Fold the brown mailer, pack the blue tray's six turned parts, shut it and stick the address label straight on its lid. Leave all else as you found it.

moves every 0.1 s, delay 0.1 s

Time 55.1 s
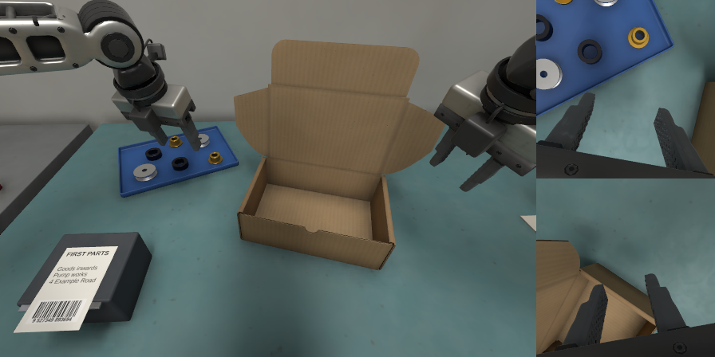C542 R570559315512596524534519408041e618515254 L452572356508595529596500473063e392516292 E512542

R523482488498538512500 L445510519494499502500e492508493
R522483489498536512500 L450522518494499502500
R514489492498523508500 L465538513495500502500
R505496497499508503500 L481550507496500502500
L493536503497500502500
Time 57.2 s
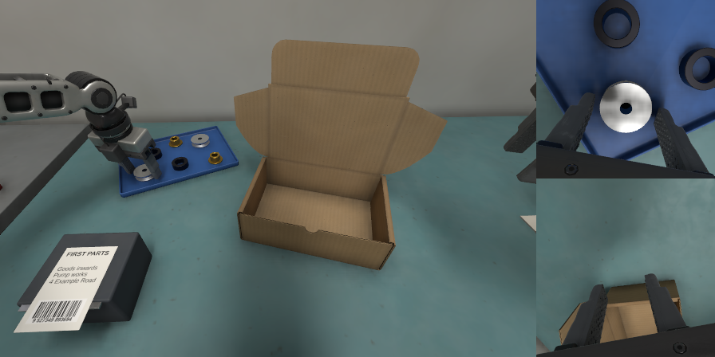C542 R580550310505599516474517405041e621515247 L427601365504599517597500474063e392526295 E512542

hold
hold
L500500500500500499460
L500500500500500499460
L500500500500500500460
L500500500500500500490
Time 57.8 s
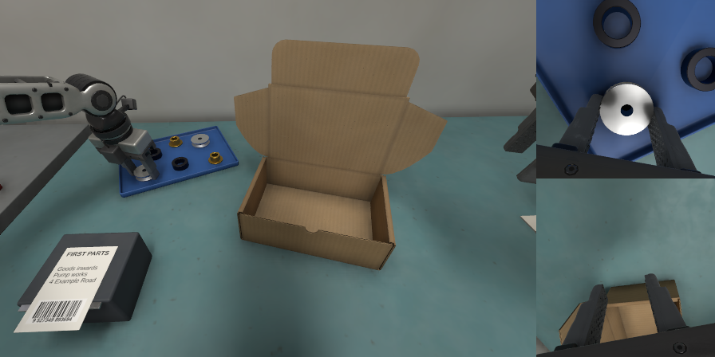C542 R580550310505599516474517405041e621515247 L427601365505598517597500474048e392526295 E512542

L501495500500500500490
L500472500500500500490
L502446500
L510436497e500481496
L521442493e504478499
L539461487e509482505
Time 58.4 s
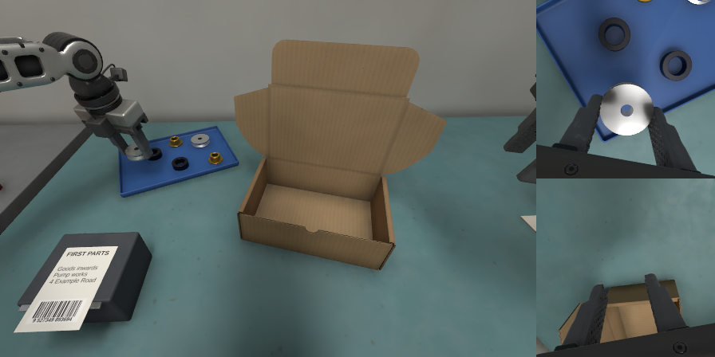C542 R580550310505599516474517405041e621515247 L430579364505598517597500474048e392518292 E512542

L554480482e515485511
L561493480e520488516
L563498479e524487518
L564500478e529487520
L564499479e534486520
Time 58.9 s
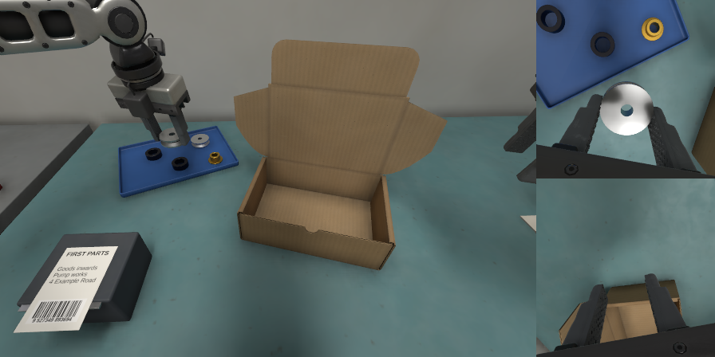C542 R580550310505599516474517405041e621515247 L461571353504599517597500474048e404510301 E512542

L563500479
L563500479
L563502480
L560507482e550494516
L550525488e546503514
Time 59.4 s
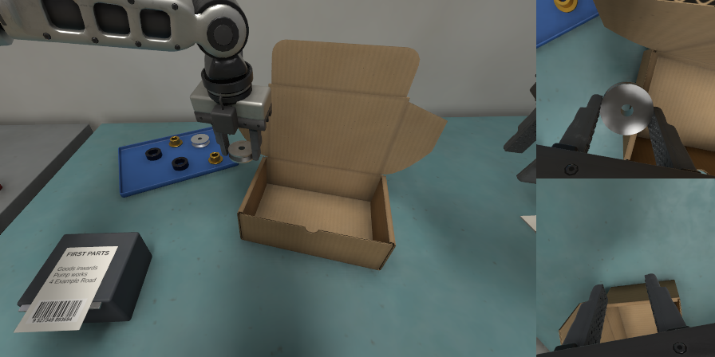C542 R580550310505599516474517405041e621515247 L499572340504599517597500474048e429505311 E512542

L538544497e539517514
L521557506e527528513
L508560510e517532511
L501546508e509524507
L499527503
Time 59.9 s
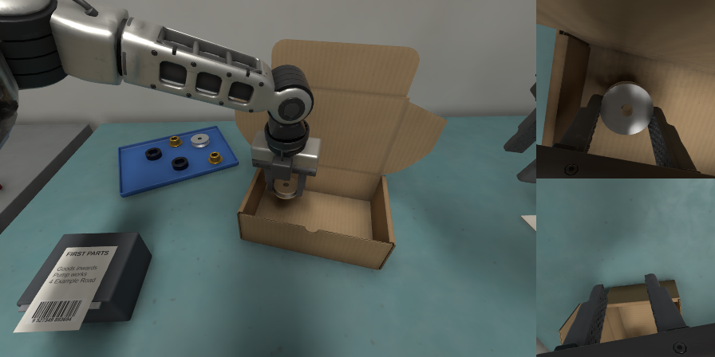C542 R580550310505599516474517405041e621515247 L511597341504599516597500474048e443518317 E512542

L498511501
hold
hold
L499501501500499500515
hold
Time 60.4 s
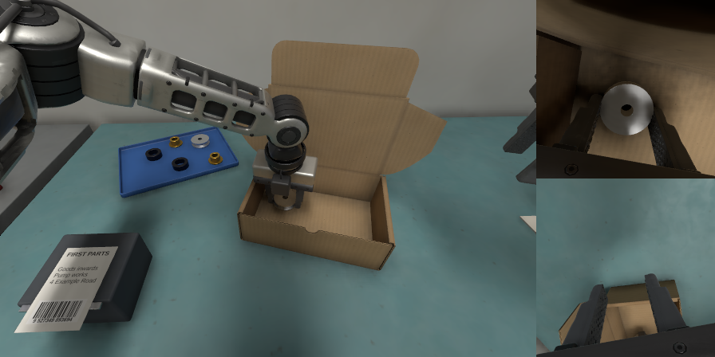C542 R580551310505599516474517405041e621515247 L510602342505598517597500474060e443519317 E512542

hold
hold
L499485497
L498459493
L494442491
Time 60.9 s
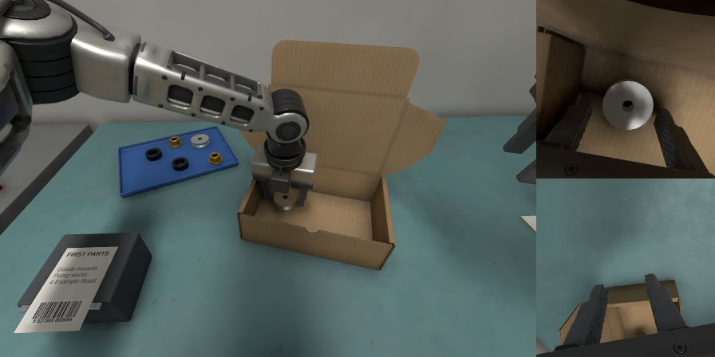C542 R580551310505599516474517405041e621515246 L510594340505598517597500475063e441515316 E512542

L486440492e478468487
L471452499500502500500
L455470509501504500500
L445487518502505500500
L443496525502505500500e453507483
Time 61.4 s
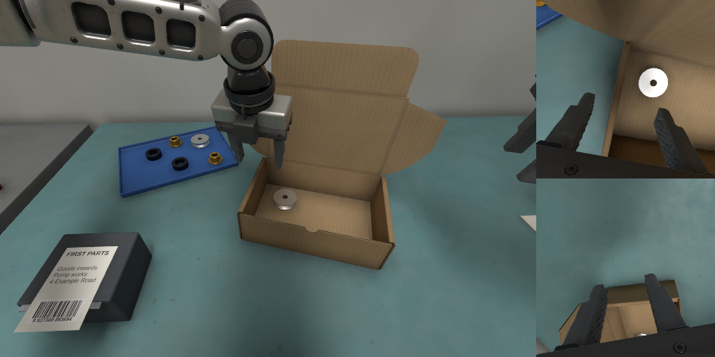C542 R580550310505599516474517405041e621515247 L488572344507598519595500469063e420507309 E512542

L445500532502504499500e462509484
L450500539502504499500
L455501545502504500500
L460501550503504500500
L467501554503505500500
